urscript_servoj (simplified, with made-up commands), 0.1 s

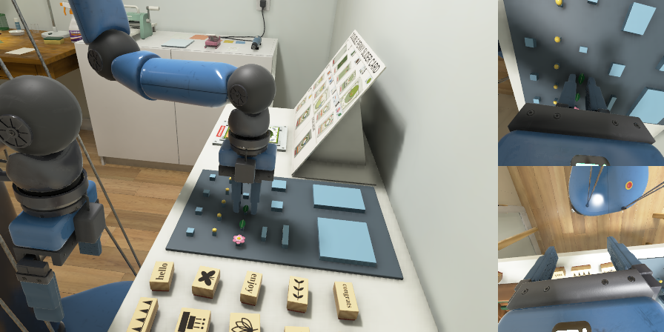R joints 0 -30 130 0 -105 0, 230 -216 869, -8 0 -100, 0 100 0, 94. L joints -30 10 87 0 -97 -64, 442 6 833, 0 0 -100, 100 -8 0, 22. Torso joints 741. Base. Camera 461 -508 1226, -3 86 -52, 100 6 4
right: servoj([0.0033, -0.5268, 2.2722, 0.0000, -1.8302, -0.0004])
right: rq_move(0)
left: servoj([-0.5253, 0.1766, 1.5143, -0.0001, -1.6959, -1.1209])
left: rq_move(195)
set_torso([0.741])
set_base([0.000, 0.000, 0.0000])

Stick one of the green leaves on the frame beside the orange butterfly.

left: servoj([-0.5247, 0.1749, 1.5031, 0.0009, -1.6797, -1.1196])
set_base([0.000, 0.000, 0.0001])
